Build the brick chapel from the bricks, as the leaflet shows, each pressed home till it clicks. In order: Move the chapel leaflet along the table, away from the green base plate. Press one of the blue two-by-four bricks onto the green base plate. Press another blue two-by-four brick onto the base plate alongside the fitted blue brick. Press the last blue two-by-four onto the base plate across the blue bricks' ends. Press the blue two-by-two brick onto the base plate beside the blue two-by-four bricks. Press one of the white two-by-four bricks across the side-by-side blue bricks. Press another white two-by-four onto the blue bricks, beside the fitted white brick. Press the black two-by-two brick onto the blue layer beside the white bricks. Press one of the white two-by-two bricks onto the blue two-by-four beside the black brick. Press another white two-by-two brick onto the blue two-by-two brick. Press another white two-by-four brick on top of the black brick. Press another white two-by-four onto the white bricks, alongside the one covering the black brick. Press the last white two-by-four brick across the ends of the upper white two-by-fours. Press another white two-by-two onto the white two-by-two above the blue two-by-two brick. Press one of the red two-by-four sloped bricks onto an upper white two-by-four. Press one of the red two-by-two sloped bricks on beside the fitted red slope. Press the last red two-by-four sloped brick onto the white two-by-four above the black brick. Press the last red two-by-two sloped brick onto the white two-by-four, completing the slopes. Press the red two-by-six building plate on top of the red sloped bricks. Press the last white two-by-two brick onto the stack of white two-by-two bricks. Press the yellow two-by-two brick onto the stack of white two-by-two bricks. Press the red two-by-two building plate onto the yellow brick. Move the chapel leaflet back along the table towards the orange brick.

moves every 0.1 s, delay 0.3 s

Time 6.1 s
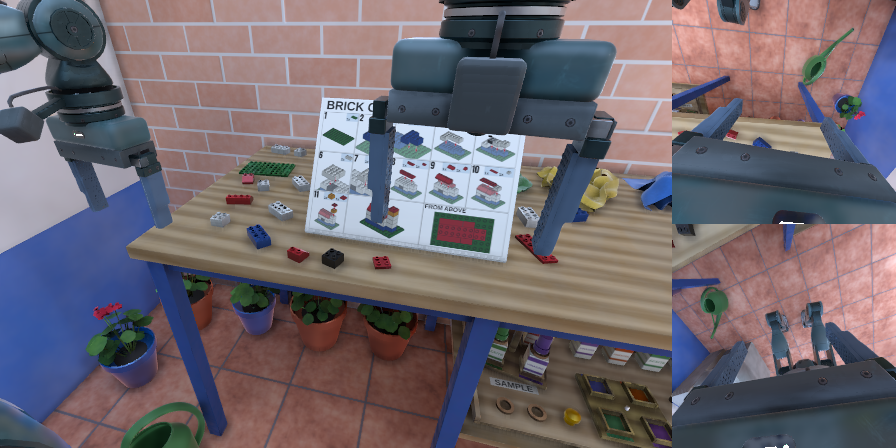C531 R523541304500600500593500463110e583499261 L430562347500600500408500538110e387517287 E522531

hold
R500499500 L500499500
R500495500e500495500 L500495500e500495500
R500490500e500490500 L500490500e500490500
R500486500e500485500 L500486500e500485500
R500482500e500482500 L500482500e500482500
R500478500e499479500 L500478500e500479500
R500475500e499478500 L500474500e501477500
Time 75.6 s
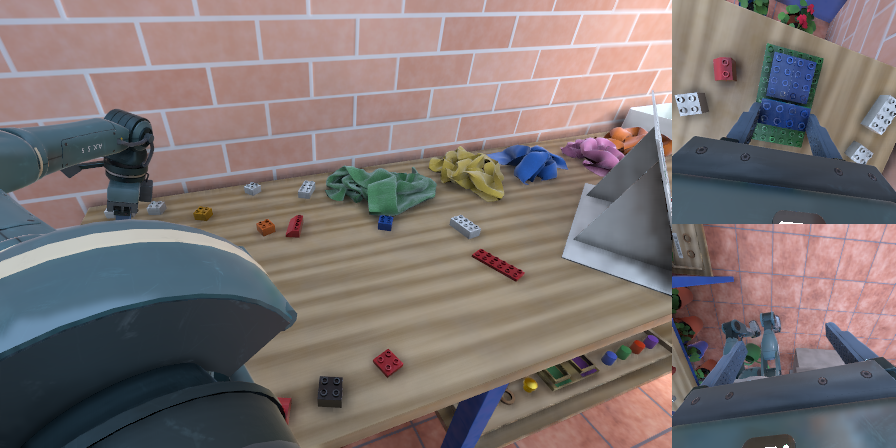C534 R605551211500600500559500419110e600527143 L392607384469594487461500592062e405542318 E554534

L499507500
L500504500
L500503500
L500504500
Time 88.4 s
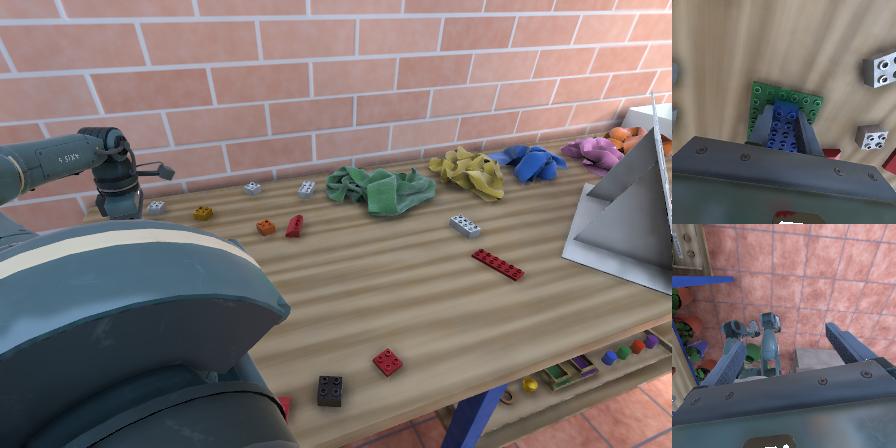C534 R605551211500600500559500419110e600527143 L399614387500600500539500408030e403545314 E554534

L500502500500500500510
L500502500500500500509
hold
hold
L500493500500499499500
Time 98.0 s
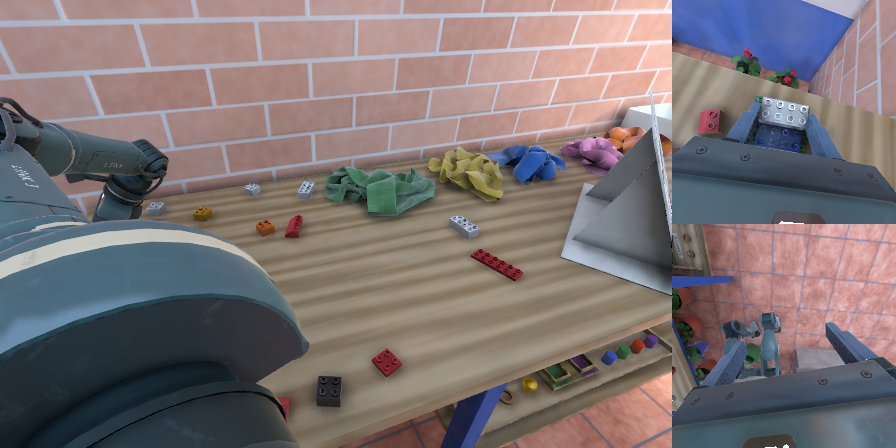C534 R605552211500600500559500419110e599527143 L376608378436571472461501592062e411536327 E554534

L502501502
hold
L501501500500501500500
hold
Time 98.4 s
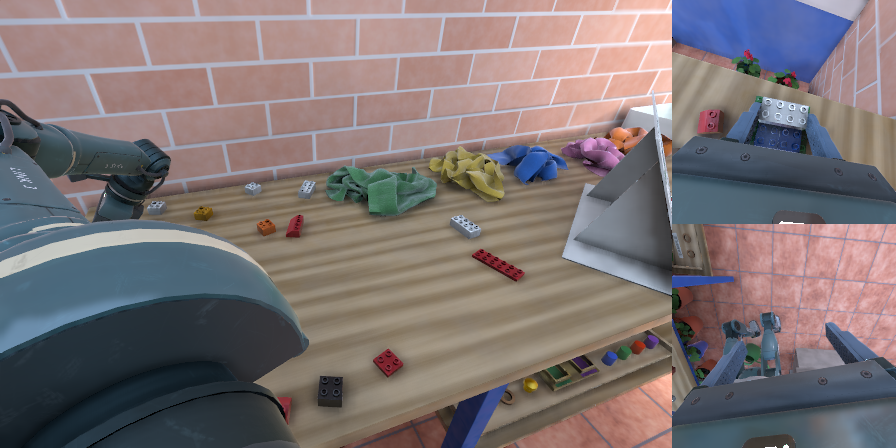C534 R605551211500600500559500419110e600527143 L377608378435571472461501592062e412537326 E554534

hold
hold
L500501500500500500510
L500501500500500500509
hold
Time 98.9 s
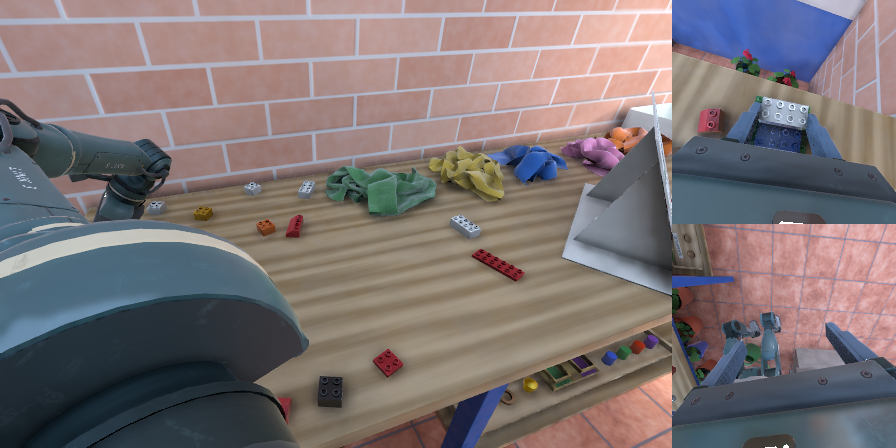C534 R605551211500600500559500419110e600527143 L377608378435571472462501593062e411536326 E554534

hold
L500497500
L501485501500503500500
L503473504500507499476
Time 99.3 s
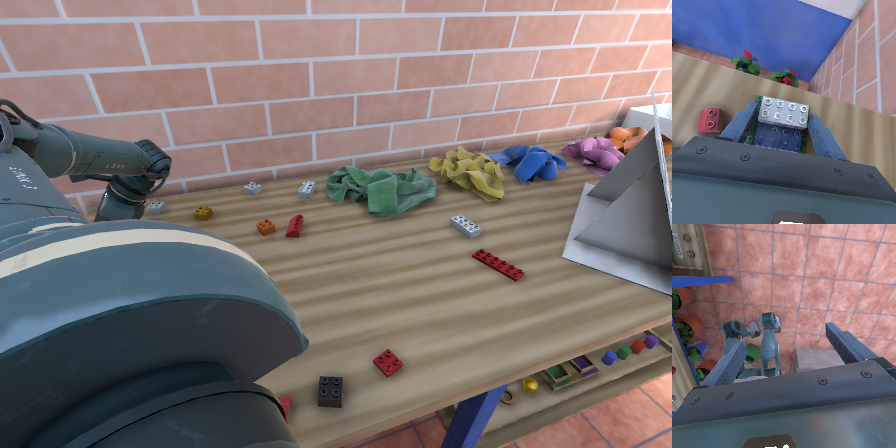C534 R605551211500600500559500419110e600527142 L377608378435571472462501593071e411536326 E554534

L512472511500512499500
L522480518501517499500
L528489523501519499500
L530495524500519498500e500503501
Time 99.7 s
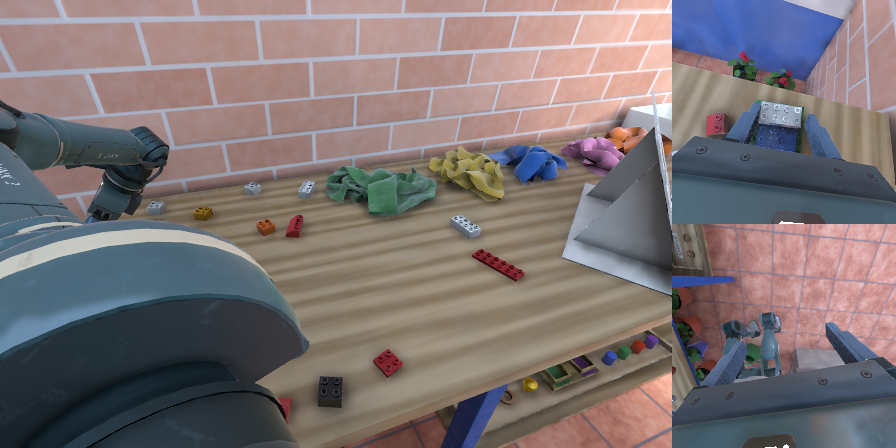C534 R605551211500600500559500419110e600527143 L380599381433572479472501596053e410532322 E554534

L532500525500519498500
L532502525500519499500
L533502524500520499500
L533502524500520498500
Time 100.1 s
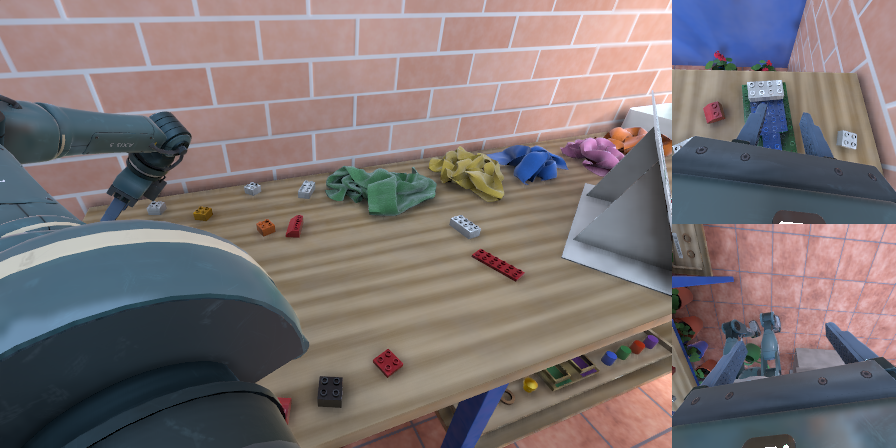C534 R605551211500600500559500419110e600527143 L391596389432573497497501600047e410532322 E554534

L533502524500519498500
L533503524500519498500
L533503524499519499500
L533502524499519499500
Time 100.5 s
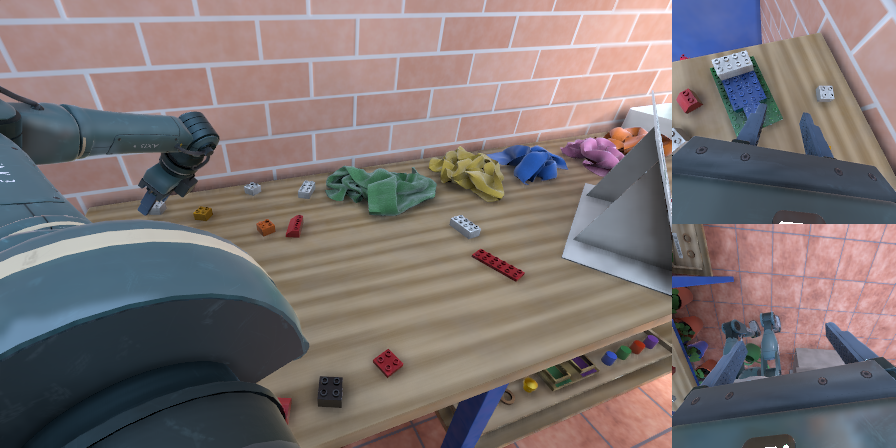C534 R605551211500600500559500419110e600527143 L405597400436575517526501596047e411533324 E554534

L534502524500519498500
L534502524500520498500
L534502524499520499500
L534502523499519499500
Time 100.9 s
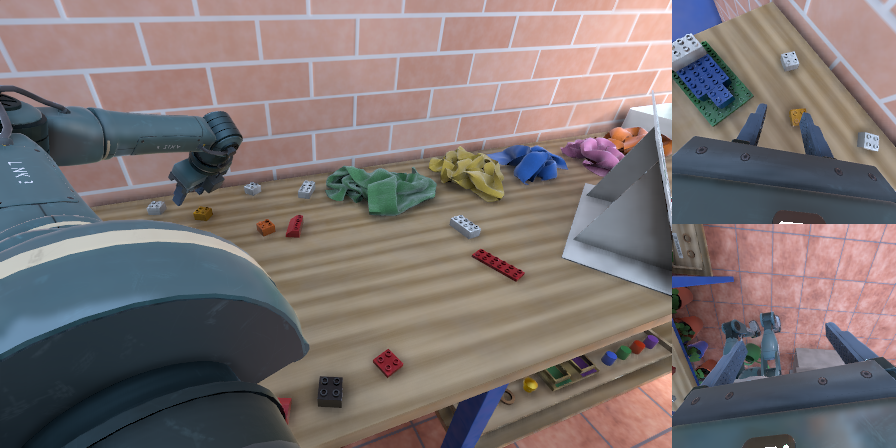C534 R605551211500600500559500419110e600527142 L422598412446576536556501583047e415536329 E554534

L534502523499519499500
L534502523499519499500
L534502523499519498500
L534502522499519498500
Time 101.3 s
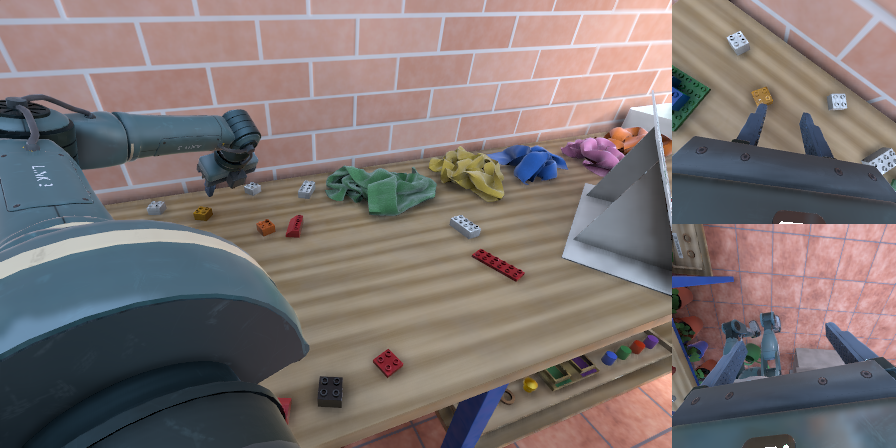C534 R605551211500600500559500419110e600527142 L435598421458578547575501566047e418539333 E554534

L534502521499519499500
L535502522499520499500
L535502522499520499500
L535502521499519499500
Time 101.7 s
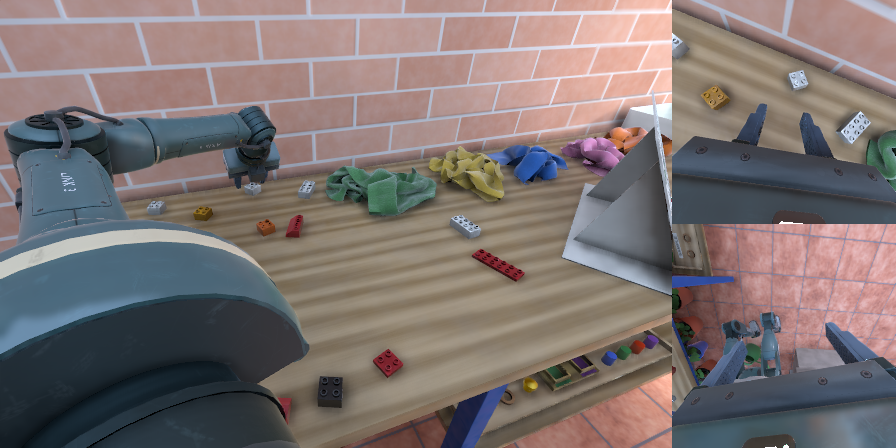C534 R605551211500600500559500419110e600527142 L450599430475579555591500542047e423544337 E554534

L535502521499519500500
L535503521499519500500
L534506520499519500500
L531510518499519500500e528510512
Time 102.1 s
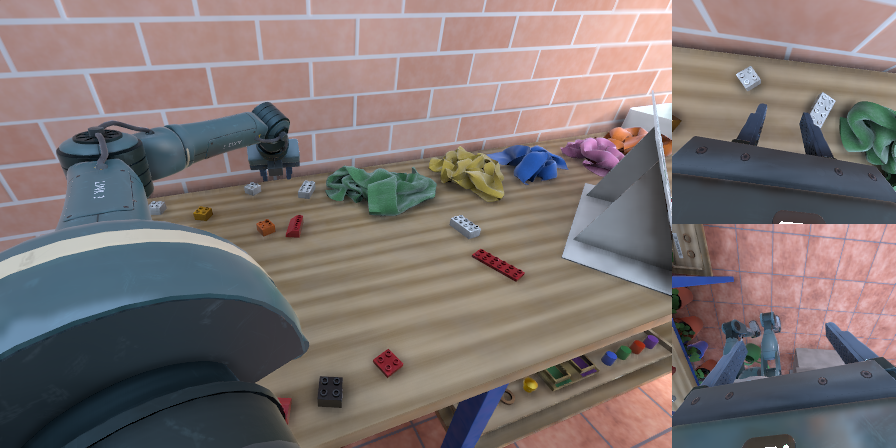C534 R605551211500600500559500419110e600527142 L468600441494581558600500510047e433552344 E554534

L521514512500515500500
L511514506500510500500
L503510502
hold
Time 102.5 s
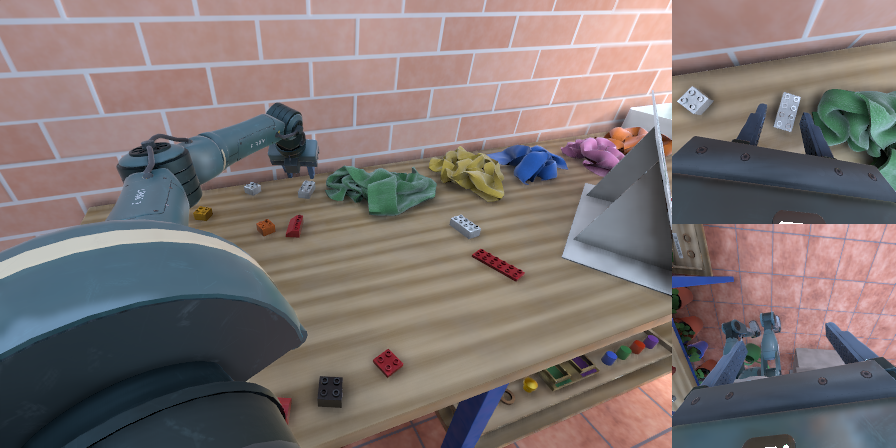C534 R605551211500600500559500419110e600527142 L481604449510582557599499483047e444556349 E554534

L500500500
hold
L500502500
L500509500500501500500
L499516501
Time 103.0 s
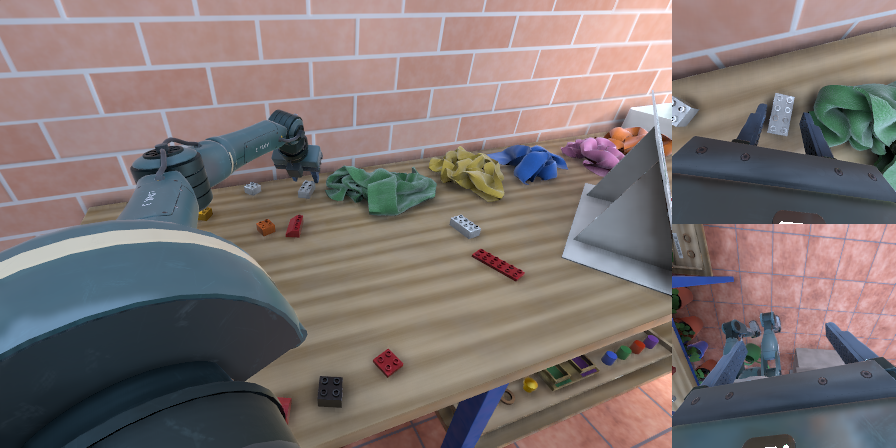C534 R605551211500600500559500419110e600527143 L482606449512582556598499479047e445558349 E554534

L499517502
L499514501500500501500
L500508500
hold
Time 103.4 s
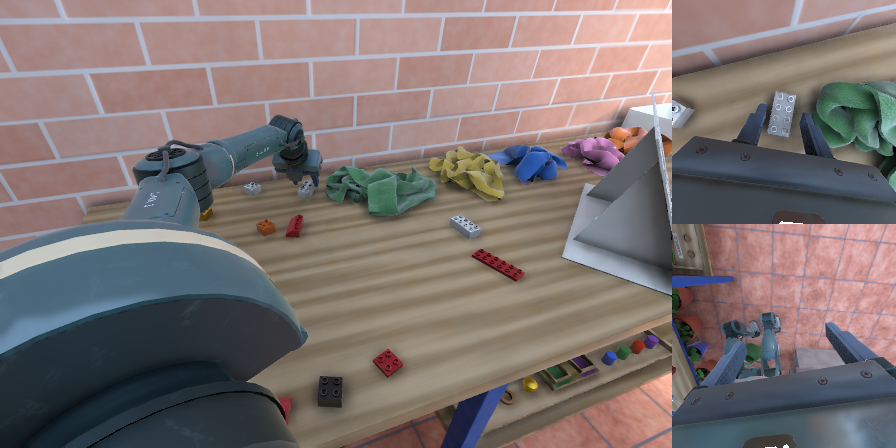C534 R605551211500600500559500419110e600527142 L481611449513582556598499478047e446559350 E554534

hold
L500500500500500500460
L500500500500500500460
L500500500500500500460
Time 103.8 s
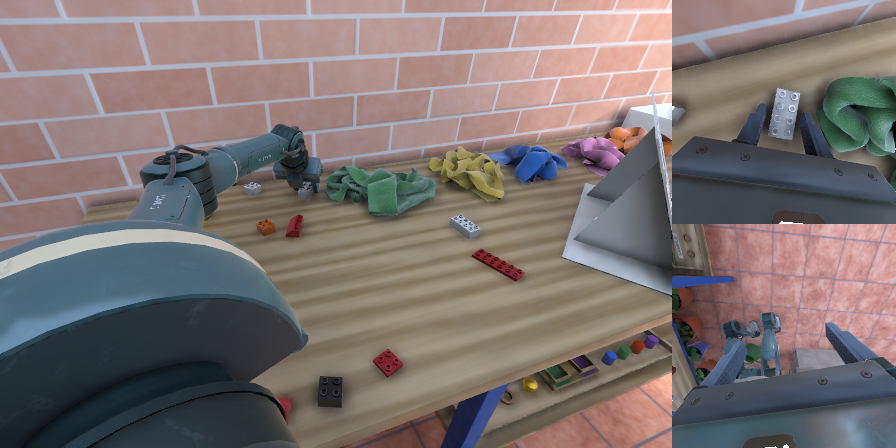C534 R605551211500600500559500419110e600527142 L481614450512582556598500478047e447560350 E554534

L500500500500500500466
hold
hold
hold
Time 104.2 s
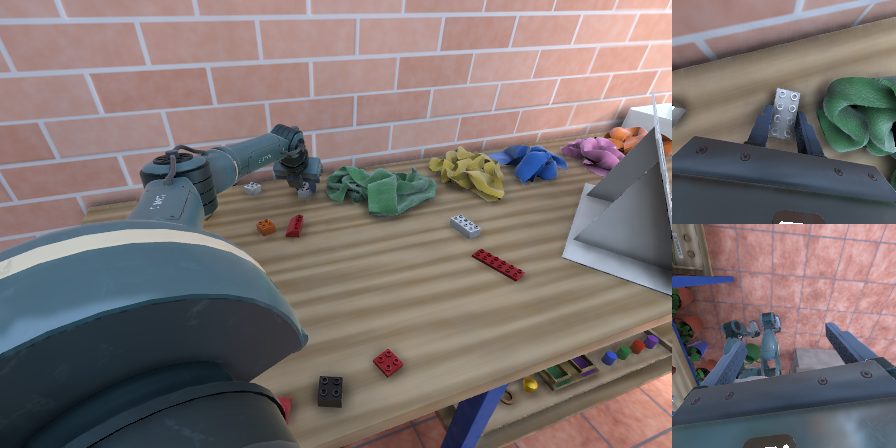C534 R605551211500600500559500419110e600527142 L481614450512582556598500478031e447560350 E554534

hold
L491489494500503500500
L480480487500507500500
L468482479501511499500
L461489473500513499500
L456492471500513500500
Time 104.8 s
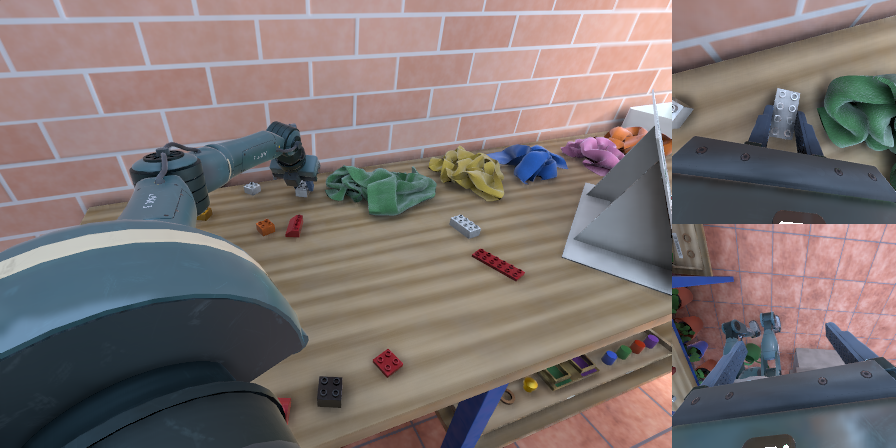C534 R605551211500600500559500419110e600527142 L477610447514582555596501474030e440557348 E554534

L455493470500513500500
L455494470500513500500
L454494470500513500500e473481473
L455494470499513500500
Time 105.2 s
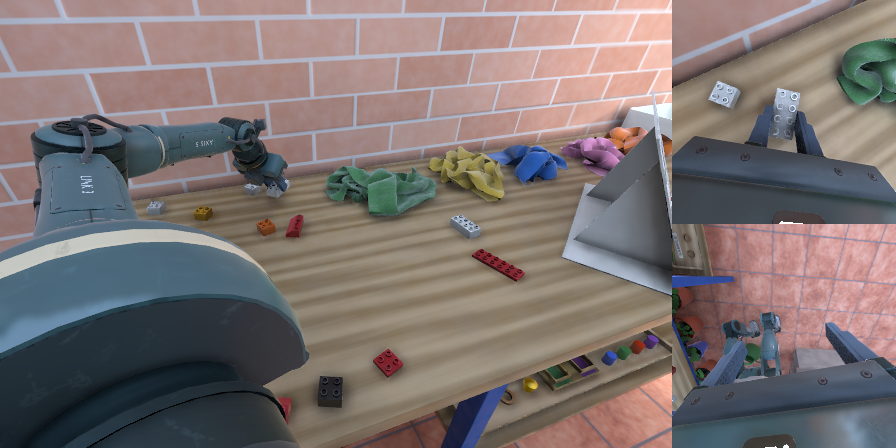C534 R605551211500600500559500419110e600527143 L459606435525582552590500456030e422542337 E554534

L455494470499514500500
L455494470500514500500
L455495470500513500500
L455495469500513501500
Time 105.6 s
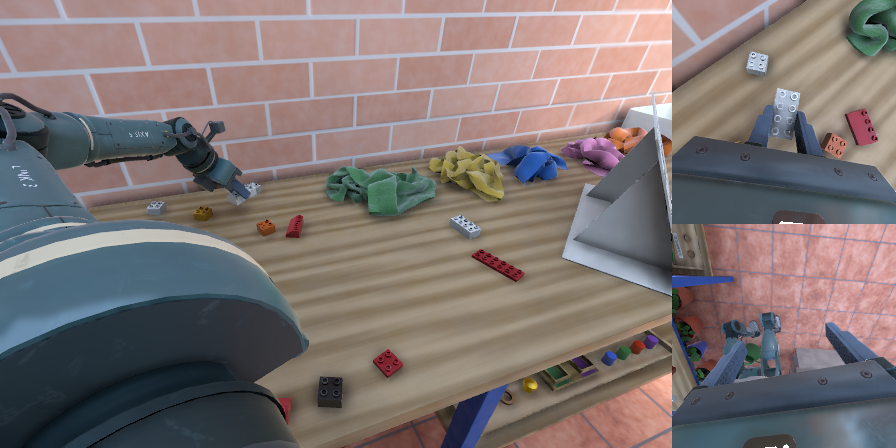C534 R605551211500600500559500419110e600527142 L442604423534582546581500441030e413537328 E554534

L455494469500513501500
L454494469499513500500
L454495469499514500500
L455495469500514501500
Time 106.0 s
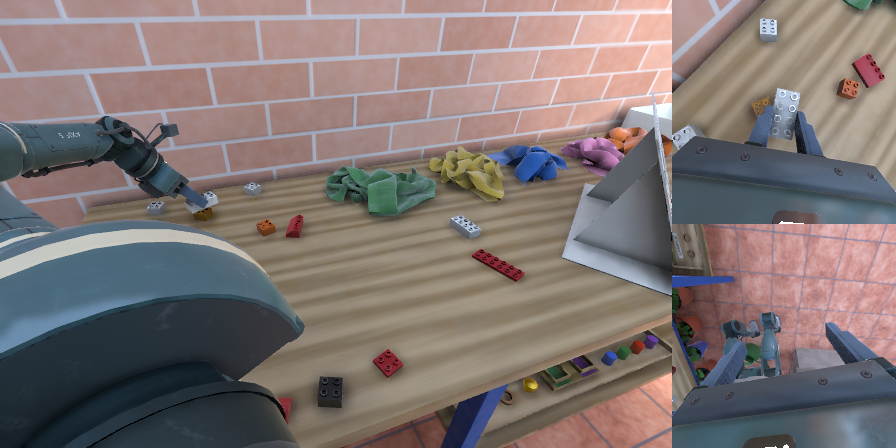C534 R605551211500600500559500419110e600527142 L422602410542582539568500426030e405537317 E554534

L456495469500513501500
L457496471500512500500
L462499474499511500500
L475505482499508501500
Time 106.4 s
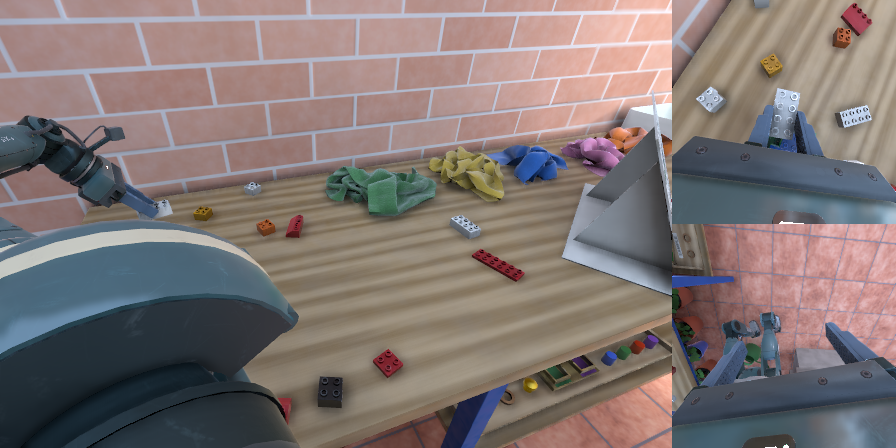C534 R605551211500600500559500419110e600527142 L399599395550582529550500413030e401541311 E554534

L487509491500505501500
L495507497500503501500
hold
hold
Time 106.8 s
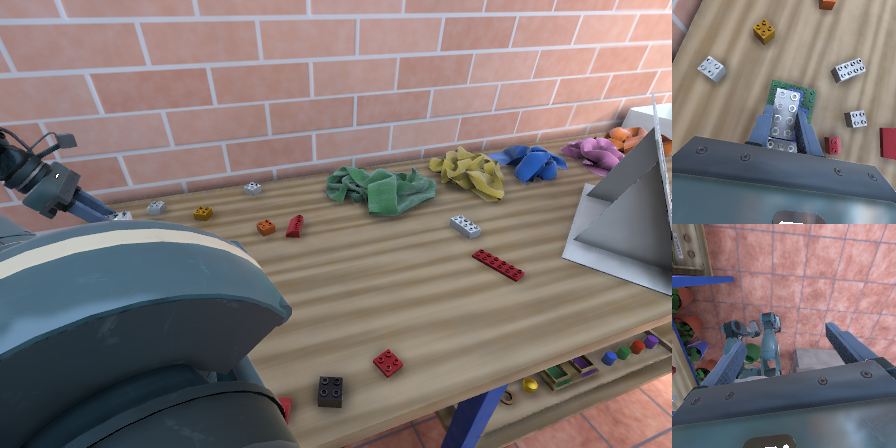C534 R605551211500600500559500419110e600527142 L388600387553582523539500408030e402544314 E554534

hold
L500502501499500499500
L500505501
L501509500
L500511499
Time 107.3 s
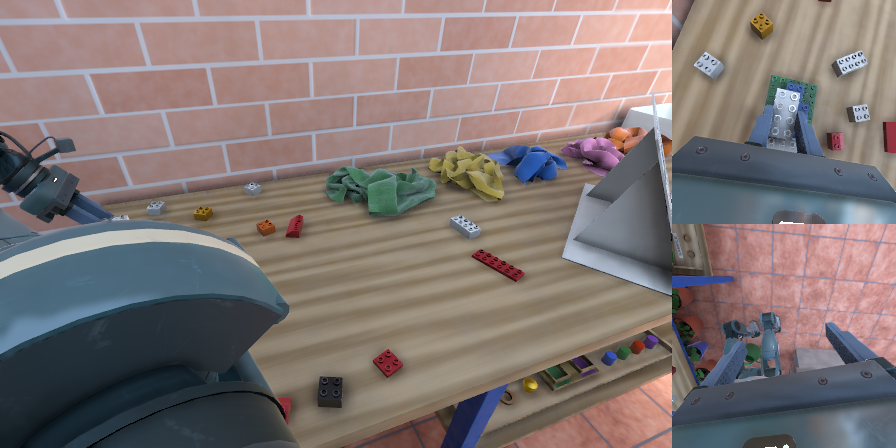C534 R605551211500600500559500419110e600527142 L387601386553582521538500407030e403546315 E554534

L499511499
L498509500
L499507500
L500504500
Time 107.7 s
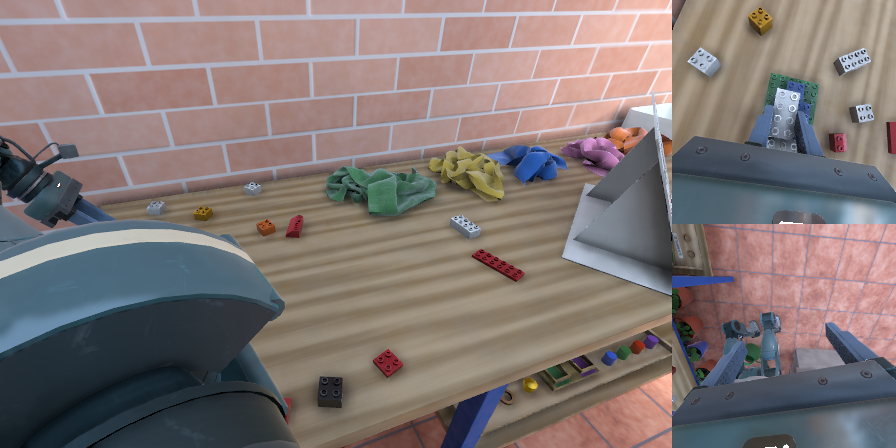C534 R605551211500600500559500419110e600527143 L387604386554582521537499407030e404549317 E554534

L500503500
L500504500
L500507500499500501500
L501510500
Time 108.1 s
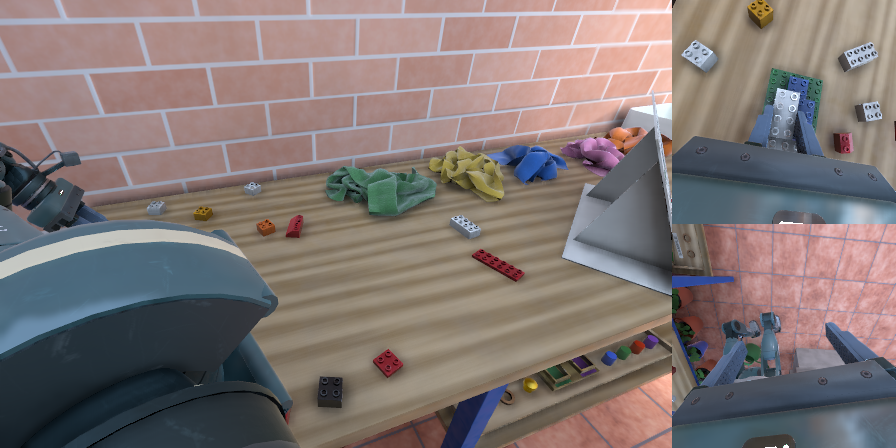C534 R605551211500600500559500419110e600527142 L387607386554582521538499407030e405551318 E554534

L502514501498500502500
L502515501498500503500
L502516501
hold
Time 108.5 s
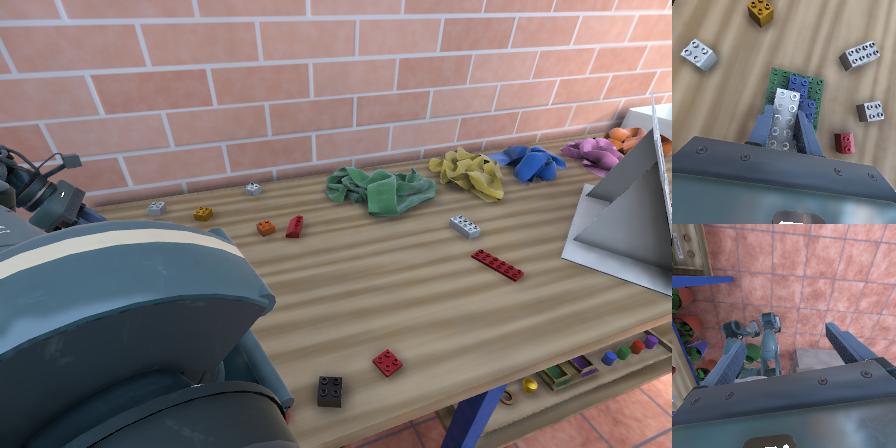C534 R605551211500600500559500419110e600527143 L386608387553582521538499407030e405552318 E554534

L500510501499501501500
L499504501499501500500
L499503501
hold
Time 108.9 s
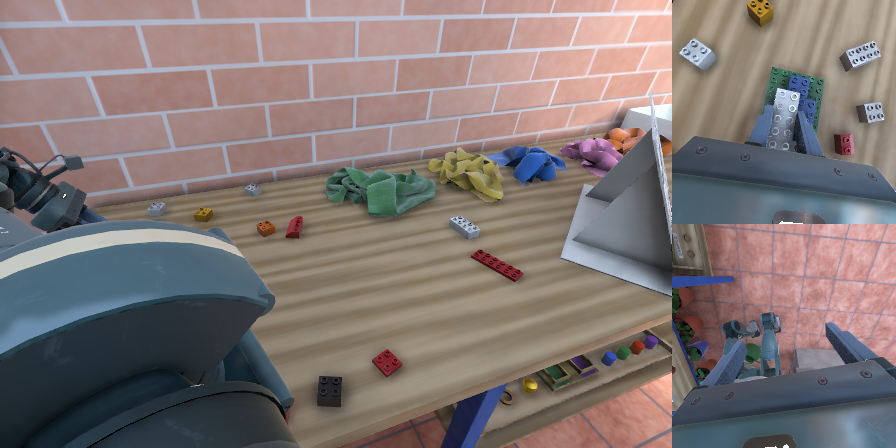C534 R605552211500600500559500419110e599527143 L387609387553582522538500408030e404551318 E554534

hold
hold
L500503500499500500510
L500503500499500500509
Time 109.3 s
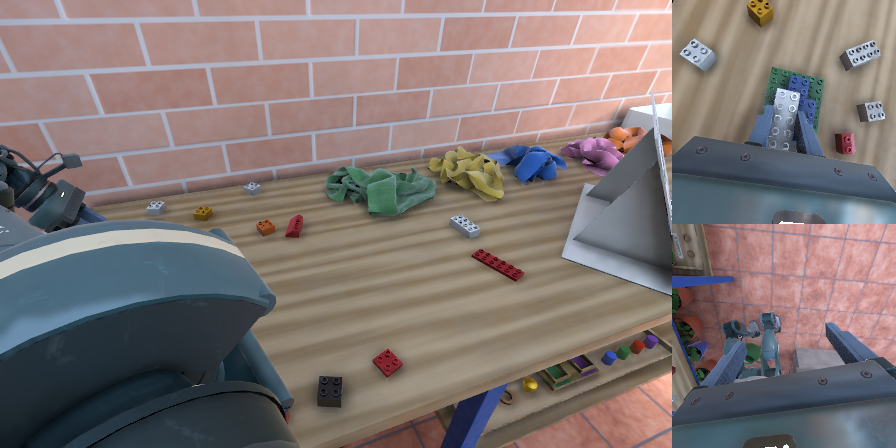C534 R605551211500600500559500419110e600527143 L386608386553582521537499407030e405551318 E554534

L501501500
hold
L501493499
L502480499
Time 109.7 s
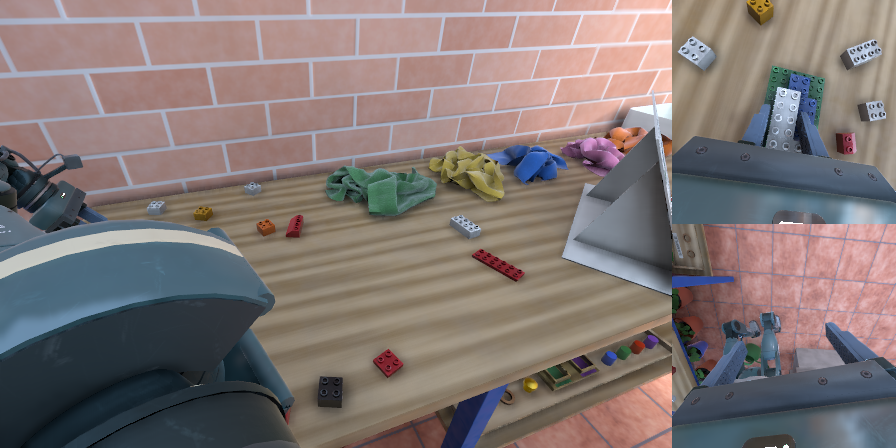C534 R605551211500600500559500419110e600527142 L387609386554582521537499407039e405552318 E554534

L508477496
L518484491
L525490487e484482463
L531493484
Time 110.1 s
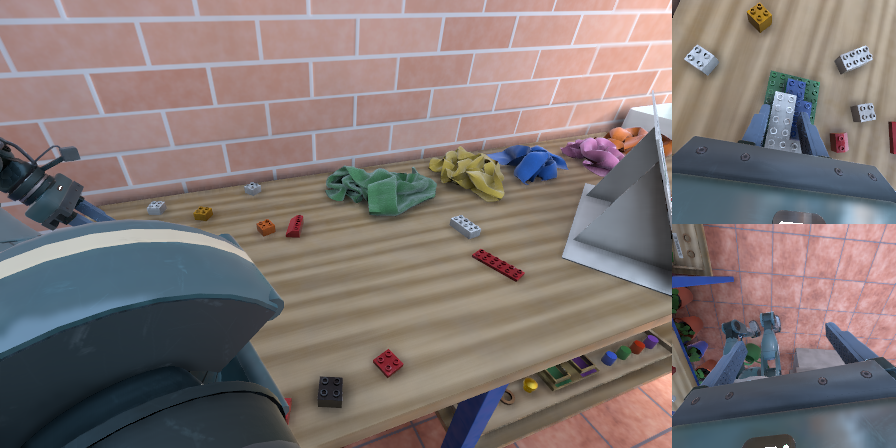C534 R605551211500600500559500419110e600527142 L388603385553582520537499407039e402546314 E554534

L538494482
L542495479
L543496478
L542496479
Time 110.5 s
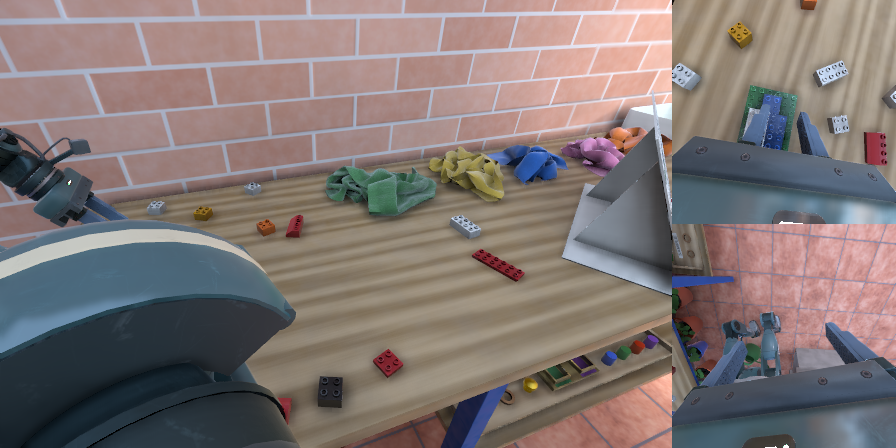C534 R605551211500600500559500419110e600527142 L399600380553582521538499407039e398540302 E554534

L539497481
L533497484
L524498488
L514499493
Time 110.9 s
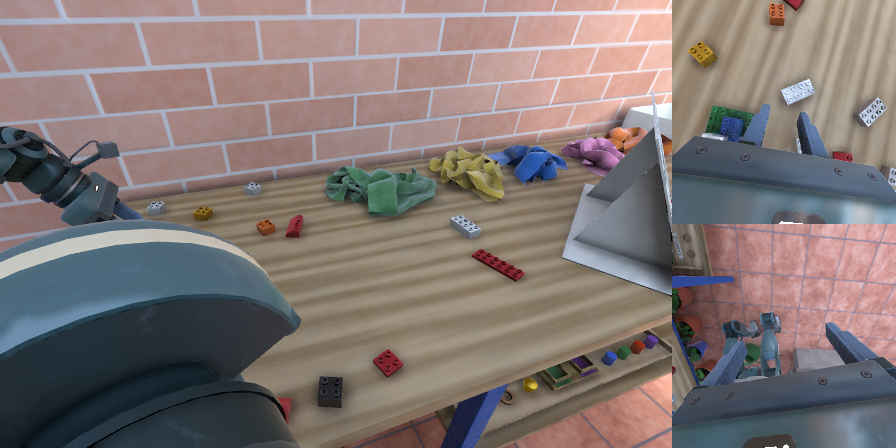C534 R605551211500600500559500419110e600527143 L417597370553582521538499407039e395532288 E554534

L505500497
hold
hold
B500500501
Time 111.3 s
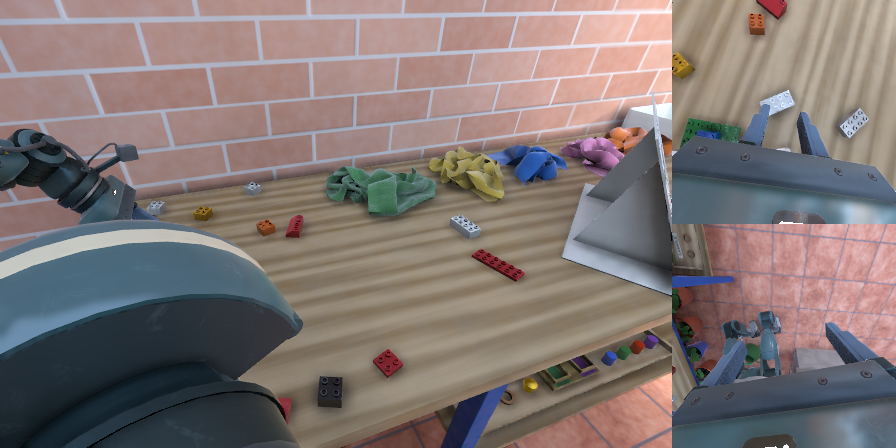C534 R605551211500600500559500419110e600527143 L426597366553582521538499407039e396528283 E554534

B499498511
B497495527
B495492544
B494491555
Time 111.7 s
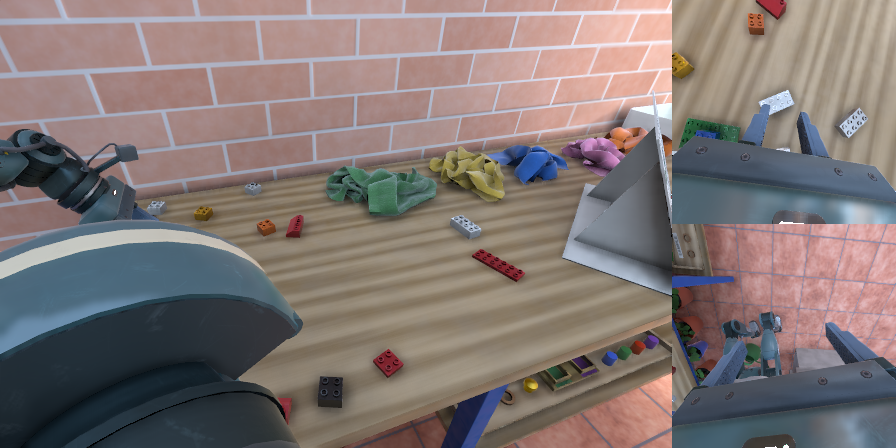C534 R605551211500600500559500419110e600527142 L426597366553582520538499407039e396528283 E554534

B494490559
B494491554
L501500500 B496493542
B498496524
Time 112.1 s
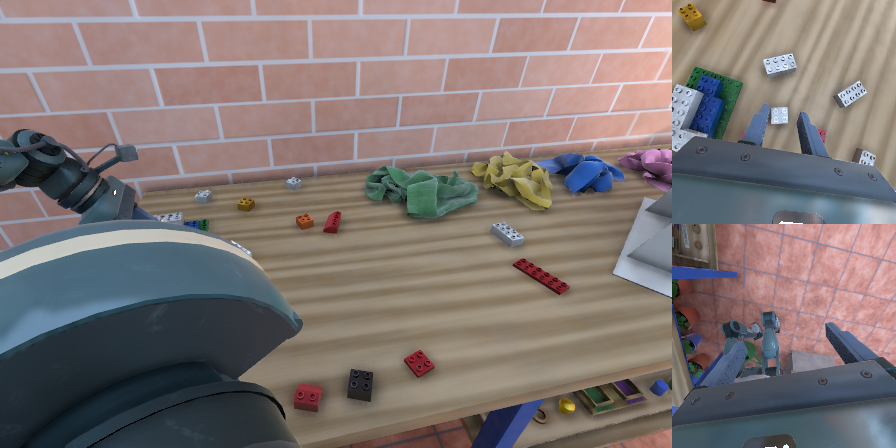C534 R605551211500600500559500419110e600527142 L426597366554582520538499407039e396528283 E554534

B499499512
B501501516
B502502533
B502503549
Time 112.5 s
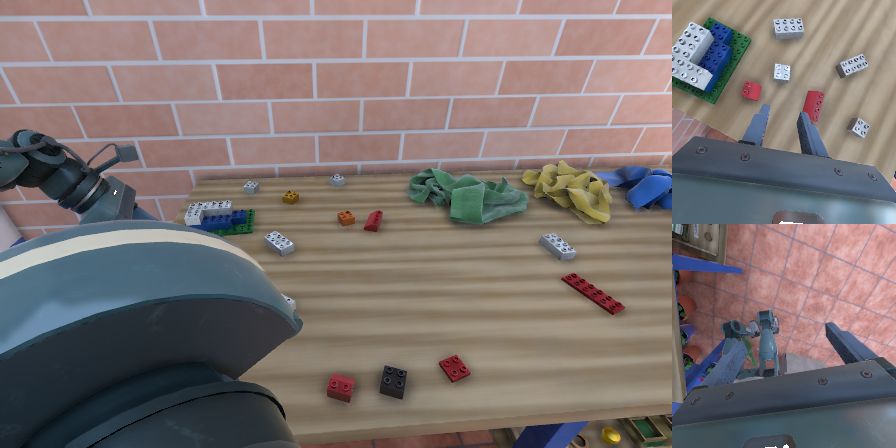C534 R605551211500600500559500419110e600527143 L426597366554582521538499407039e396528283 E554534

B502504557
B503504557
B503503549
B502502534
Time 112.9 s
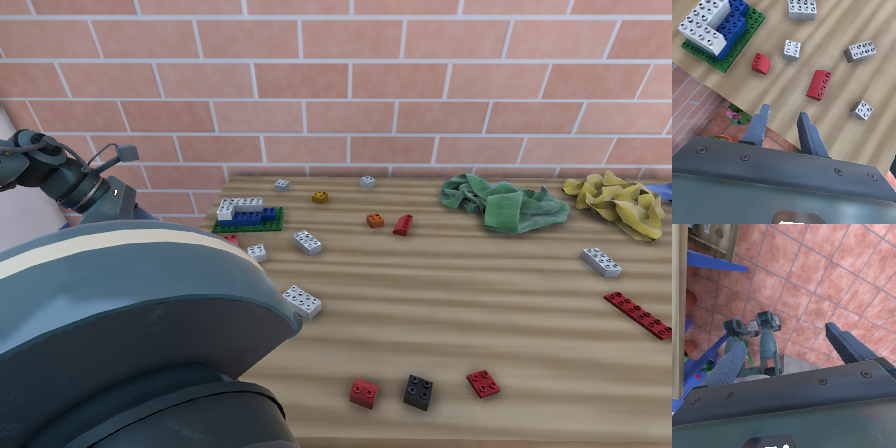C534 R605551211500600500559500419110e600527143 L426597366553582521538499407039e396528283 E554534

B500501515
hold
hold
hold
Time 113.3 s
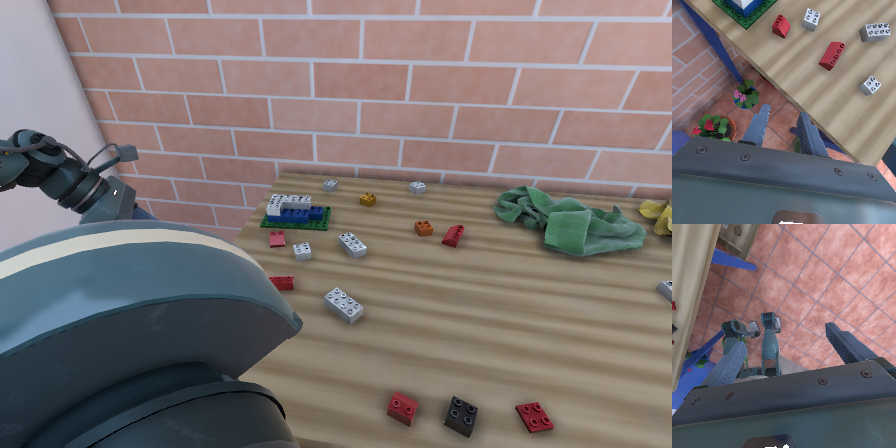C534 R605551211500600500559500419110e600527142 L426597366554582521538499407039e396528283 E554534

hold
hold
L512501493499507502503
L524502485499514503500
L529502482499517504500
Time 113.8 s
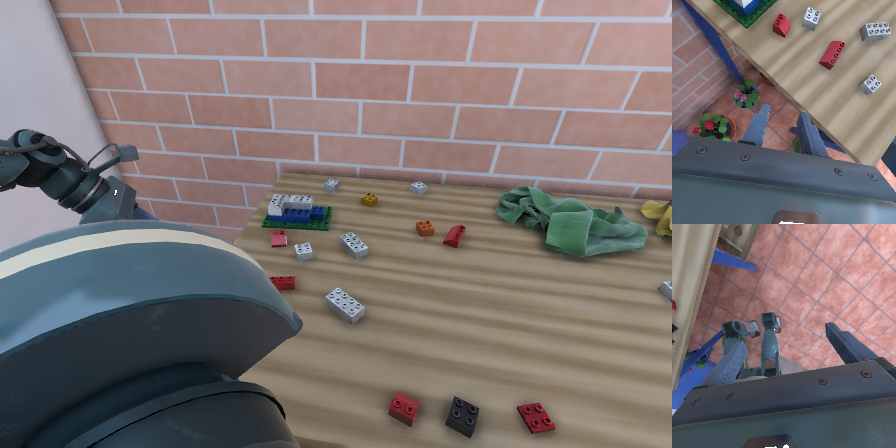C534 R605551211500600500559500419110e600527142 L426597366554582520538499407039e396528283 E554534

L528502482499518504500
L529502482499518504500
L529502482500518504500
L529502481500518505500
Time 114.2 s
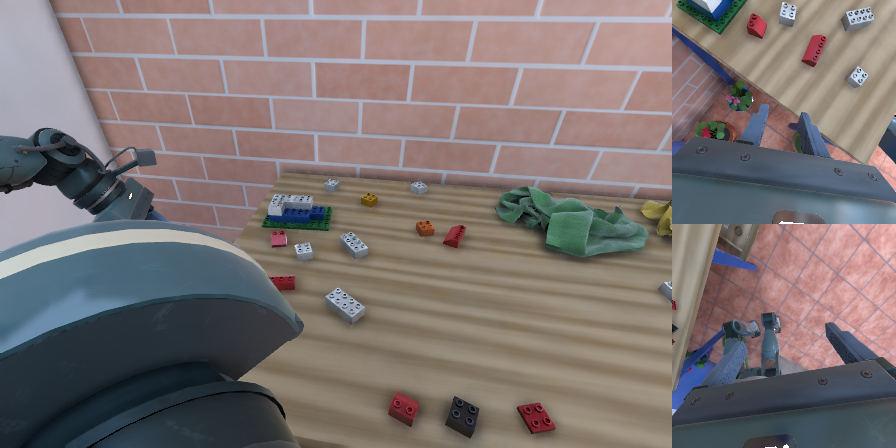C534 R605551211500600500559500419110e600527142 L434597361553584511522499402042e396526284 E554534

L529502482500517505500
L529503482500518504500
L529503482501518504500
L529502483501518504500
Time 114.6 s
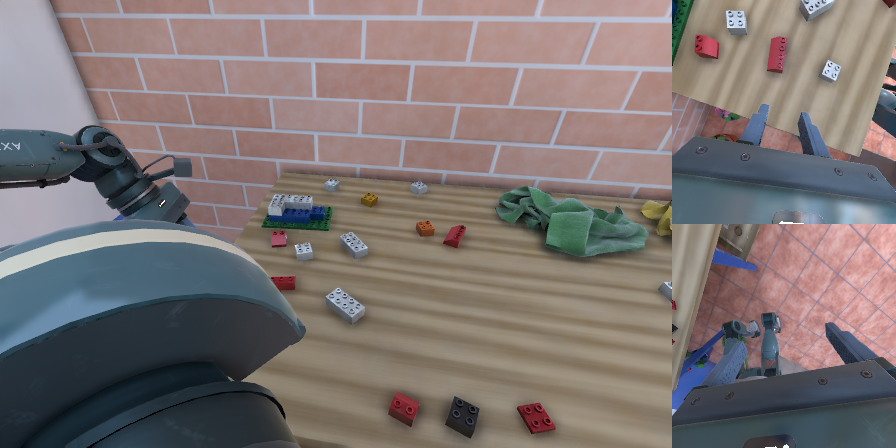C534 R605551211500600500559500419110e600527143 L447598352548588497494499400042e398524288 E554534

L528502483501518504500
L528502483501518503500
L529502483502517503500
L529502483502517504500e506504522
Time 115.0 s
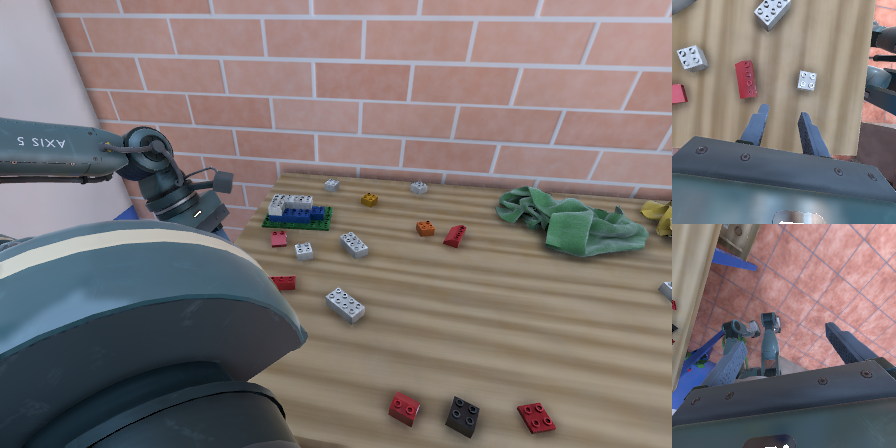C534 R605551211500600500559500419110e600527143 L460599344539591486467499405042e400521294 E554534

L528502483502518504500
L528502483503518503500
L529502483503518502500
L529502483503517502500
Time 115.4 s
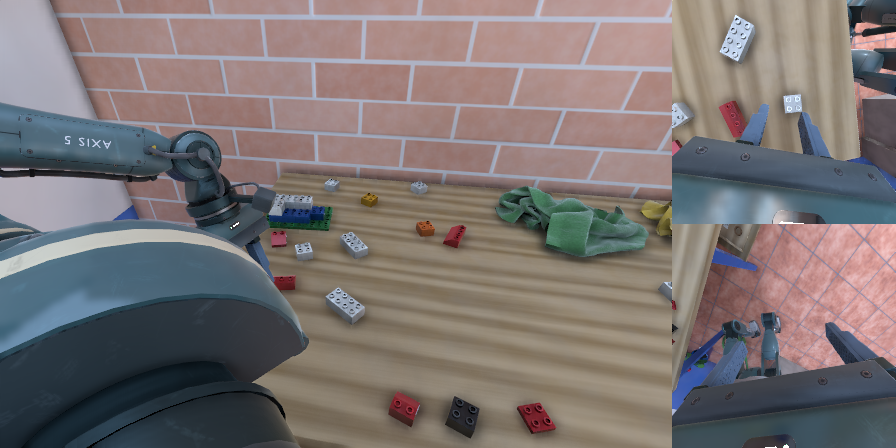C534 R605551211500600500559500419110e600527143 L472600337529593479444499417042e403522303 E554534

L529502484503517503500
L529501484503518502500
L529502484503518502500
L528502484503518502500
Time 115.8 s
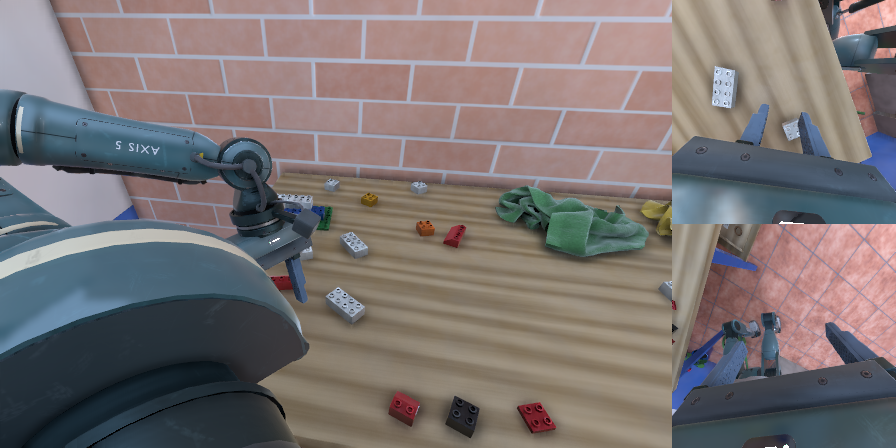C534 R605551211500600500559500419110e600527143 L486601329517596477421500438042e409527319 E554534

L529502484504517501500
L529502484504517501500
L529502484504518501500
L529502484504518501500
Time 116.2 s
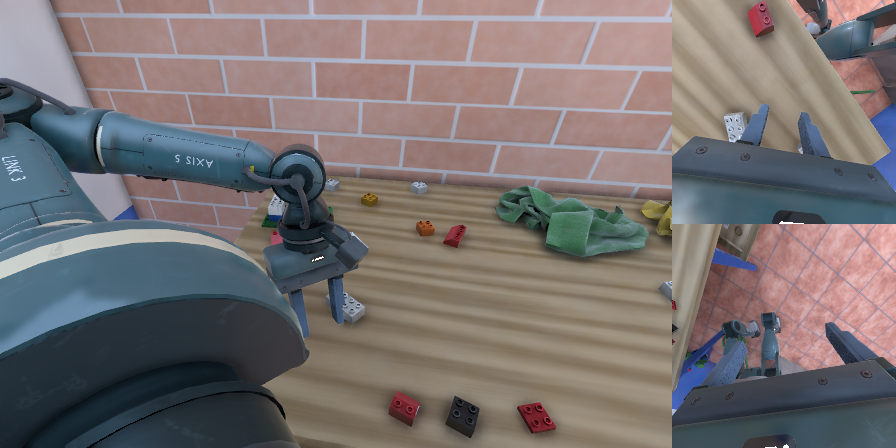C534 R605551211500600500559500419110e600527143 L498601322508597479407499462042e421540336 E554534

L529502484504518501500e551539523
L529502484504518500500e554532516
L530502485504518500500
L529502484504518500500
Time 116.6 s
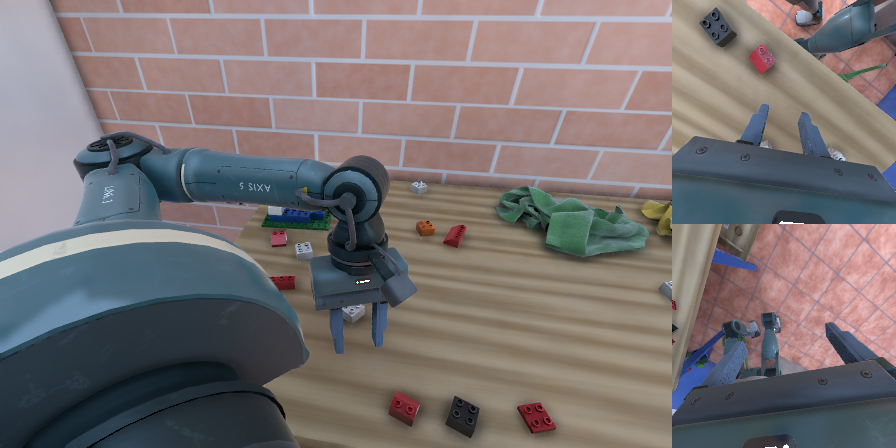C534 R605551211500600500559500419110e600527142 L510602315502599484401500488042e442559348 E554534

L530502484504518499500e551514504
L530502484504518499500e548501503
L530502485504518498500e543493502
L529503485504517498500e539488501
